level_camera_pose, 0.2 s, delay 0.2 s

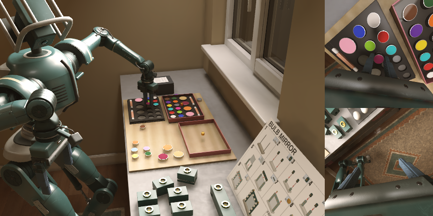R -294 559 681, 0 100 0, -21 0 -98, 110. L -102 832 1607, -1 100 0, 78 1 -62, 28. Base. Camera 878, -2 48 88, 100 3 0
R427640420500600500479500402110 L474708652499600500578501438028 B500500500

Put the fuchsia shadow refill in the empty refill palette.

L474710652499600500578501438025
